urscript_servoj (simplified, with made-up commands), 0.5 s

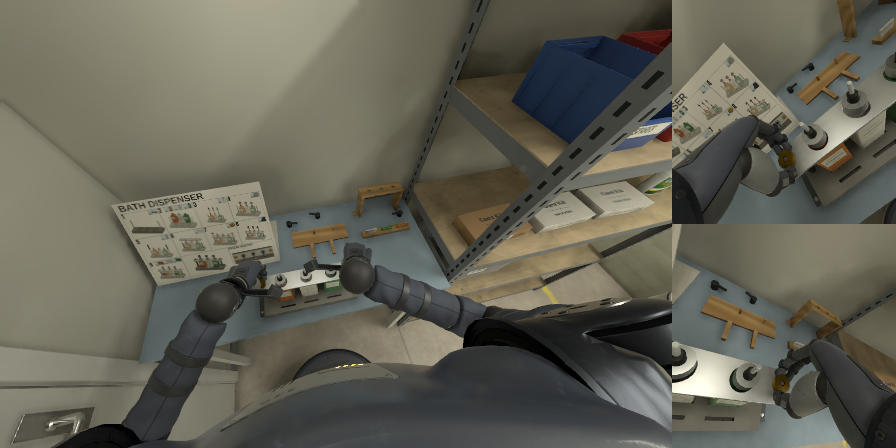R joints 8 27 -52 123 -13 -97 74, 386 -121 137, 1 0 -100, 94 -35 0, 17, tips 13 31 124, 25 64 125, 5 64 125, -10 43 56, -22 41 51. L joints -7 25 -29 126 1 -74 30, 393 141 137, 0 -1 -100, -99 14 0, 22, tips 15 -30 123, 23 -67 124, 6 -68 124, -10 -40 65, -21 -39 58. Torso joints 923. Base. Camera 120 -16 764, 56 -13 -82, -23 -97 0
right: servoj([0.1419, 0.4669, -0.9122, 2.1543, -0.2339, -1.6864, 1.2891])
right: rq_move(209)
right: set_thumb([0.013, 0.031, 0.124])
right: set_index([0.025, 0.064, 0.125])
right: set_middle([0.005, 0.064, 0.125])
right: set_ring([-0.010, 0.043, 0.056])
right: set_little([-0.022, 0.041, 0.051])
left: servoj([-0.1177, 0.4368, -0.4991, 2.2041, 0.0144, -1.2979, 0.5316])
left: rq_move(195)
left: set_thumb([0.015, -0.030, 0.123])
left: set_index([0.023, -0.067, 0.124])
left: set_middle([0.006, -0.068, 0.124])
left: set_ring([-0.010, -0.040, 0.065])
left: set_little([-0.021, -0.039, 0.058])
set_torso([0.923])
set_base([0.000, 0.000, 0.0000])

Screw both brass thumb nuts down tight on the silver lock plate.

right: servoj([0.1412, 0.4663, -0.9100, 2.1538, -0.2336, -1.6893, 1.2914])
right: rq_move(249)
right: set_thumb([0.024, 0.060, 0.112])
right: set_index([0.021, 0.047, 0.119])
right: set_middle([0.005, 0.050, 0.119])
right: set_little([-0.021, 0.041, 0.051])
left: servoj([-0.1389, 0.3393, -0.4988, 2.1983, -0.1507, -1.3771, 0.6428])
left: rq_move(242)
left: set_thumb([0.015, -0.026, 0.125])
left: set_index([0.024, -0.066, 0.126])
left: set_middle([0.006, -0.068, 0.126])
left: set_ring([-0.010, -0.040, 0.067])
left: set_little([-0.021, -0.039, 0.060])
set_base([0.000, 0.000, -0.0001])
